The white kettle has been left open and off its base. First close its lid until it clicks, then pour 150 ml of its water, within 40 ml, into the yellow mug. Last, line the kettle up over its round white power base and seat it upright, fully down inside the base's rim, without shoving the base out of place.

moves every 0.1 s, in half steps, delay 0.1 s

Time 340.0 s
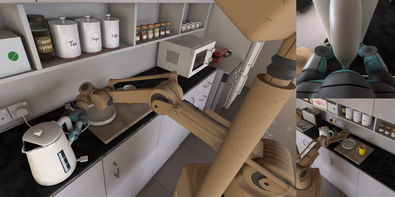C534 R426640376479550416422543545051t500477620i522513620m450529619e524578368

Rt500505500i494496503
Rt500505500i494497503
Rt500505500i493496500
Rt500505500i493496497
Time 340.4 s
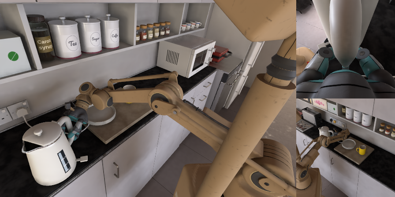C534 R426640376479550416422543545045t500481620i519511624m450529619e524578368

Rt500506500
Rt500506499
Rt500506498
Rt500505498
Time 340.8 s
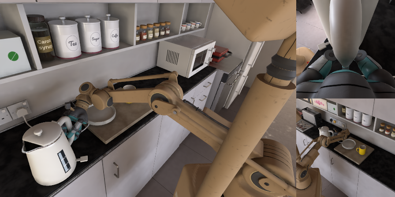C534 R426640376479550416422543545035t500488620i512507621m450529619e524578368

Rt500500501
hold
Rt500505497i497498498m507496500
Rt500515489i485491488m520489497
Rt500522481i476486475m531482491
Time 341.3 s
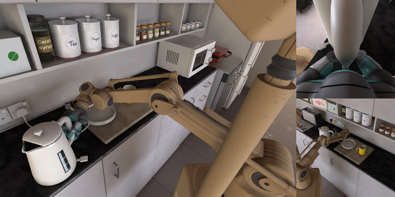C534 R427640376479550416422543545034t500488620i512507621m450529619e524578368

Rt500521480i476486473m532481488
Rt500520482i477487475
Rt500519483i477487476
Rm529483489
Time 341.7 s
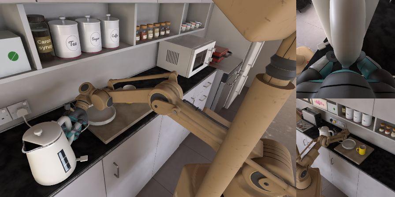C534 R426641376479551417422543546025t500493617i508504618m454527619e524578368

hold
R504490502i477486474
R512476506492502503500
R525462517489506504500
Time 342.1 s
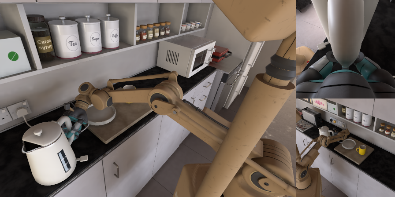C534 R426640376479551417422543546026t500492618i508505619m454527619e524578368

R548450533492510503500i477486475
R568438548497514501500
R582442555500518500500
R584452556502520501500
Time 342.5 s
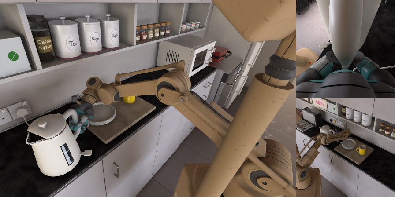C534 R434632382474551418426543551027t500492618i508505619m453527618e531565369

R585462554502520501500
R584464556501520498500
R586466555501520498500
R588468556501520498500
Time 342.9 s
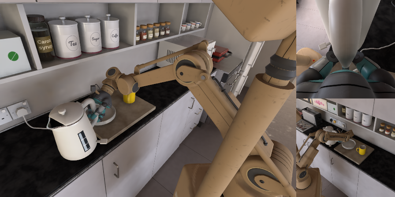C534 R452625394463557427435541564027t500492618i508505619m453527618e544548370

R586470555503520499500
R588472556504522497500i477486474m529482490
R589474554502522496500
R587474553502522496500
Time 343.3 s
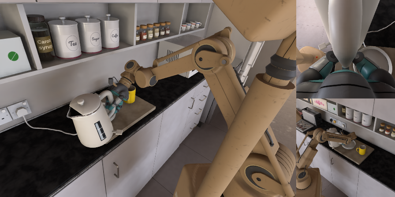C534 R469620405455564437448538576027t500492618i508505619m453527618e556537369

R587474553504522497500
R589474554504524496500
R589474554504526496500
R587474553504526496500i477485475m529482490
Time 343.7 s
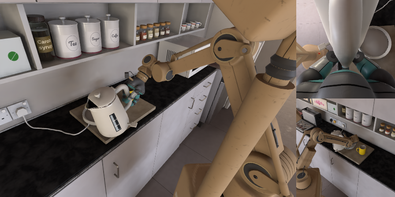C534 R488617417450570450464535586027t500492618i508505619m453527618e568529367

R587474553504526493500i477485475m529482490
R587476553504526493500i477485474m529482490
R586476555505526491500i476485473m529482490
R586476555505528491500i477485473m529482490
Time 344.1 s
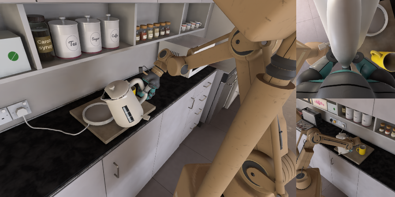C534 R506613428448578465484532593027t500492618i508505619m453527618e578523363

R584474556505530489500i477485474m529482490
R582474555506530488500i477485474m529482490
R575474556505530485500i477485474m529481490
R569474558506530483500t501520483i477485474m529481490
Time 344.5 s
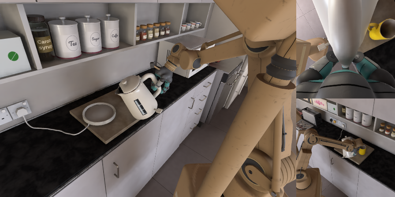C534 R523609440452585480507526596027t500492618i508505619m453527618e584520359

R560474555505530482500t501520483i477485474m529481490
R552474553505528482500t501520483i477485474m529481490
R541474552504528479500i477484473m529481490
R530474551502526479500t501520482i477484473m528481490
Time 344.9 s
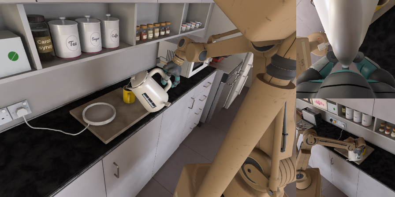C534 R536606451464593493531518593027t500492618i508505619m453527618e587519359

R518474549503524477500t501520482i477484473m528481490
R505474547502522474500t501520482i477484473m528481490
R488472541501518471500t501520483i477484474m528481490
R476472535499514470500t501520483i477484473m528481490
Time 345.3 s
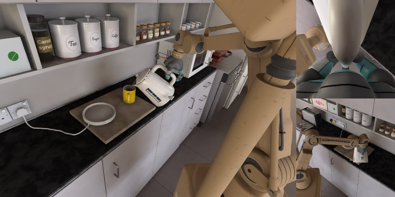C534 R540602462483599500550509586027t500492618i508505619m453527618e584522363

R470476523499508475500t501520483i477484473m528481490
R471480512499504484500t501520482i477484473m528481489
R480484503501502494500t501521482i478484473m528481489
Rt501520482i478484473m528481489
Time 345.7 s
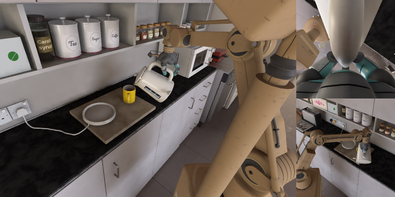C534 R535599467503600499557499582026t500492618i508505619m454527619e578527369

Rt501520483i478484474m527481490
Rt501520483i478484474m527481489
Rt501520483i478484474m527481489
Rt501520482i478484474m527481489
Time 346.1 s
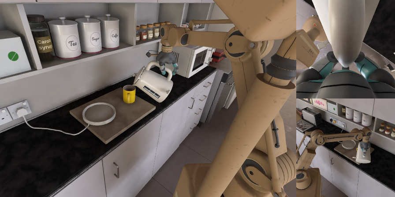C534 R534599468504600500557498582026t500492618i508505619m454526619e577528370

Rt501520482i478484474m527481489
R503490495t501520482i478484474m527481489
Rt501520483i478484474m527482489
Rt501520483i478484474m527482489
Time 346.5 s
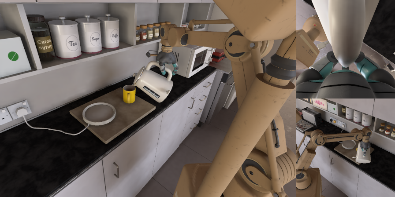C534 R534599467504600500557498582026t500492618i508505619m454526619e577528370

R501488498t501520483i478484474m527482489
Rt501520482i478484474m527482489
Rt502520482i478483474m527482489
Rt502520482i478483474m527482489
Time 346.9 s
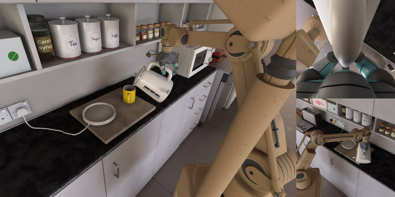C534 R534599467504600500557498582026t500492618i508505619m454526619e577527370

Rt502520483i478483474m526482490
Rt502520483i478483474m526482490
Rt502520483i478483474m526482490
Rt502520482i478483474m526482490
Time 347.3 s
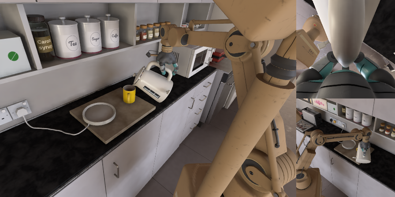C534 R534599467504600500557498582026t500492618i508505619m454526619e577527370

Rt502521482i478483474m526482490
Rt502520482i478483474m526482490
Rt502520482i478483473m526482489
Rt502520482i478483473m526482490
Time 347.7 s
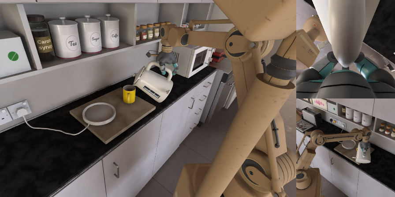C534 R534599467504600500557498582026t500492618i508505619m454526619e577527370

Rt502520483i478483474m526482490
Rt502520482i479483474m526482490
Rt502520482i479483474m526482490
Rt502520482i478483474m526482490
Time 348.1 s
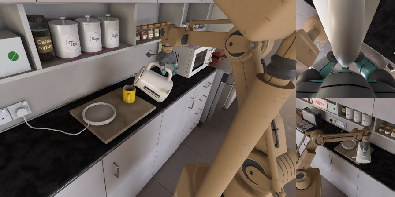C534 R534599467504600500557498582026t500492618i508505619m454526619e577527370

Rt502520482i479483474m526482490
Rt502520482i479483474m525482490
Rt502520483i478483474m525482490
Rt502520482i479483474m525482490
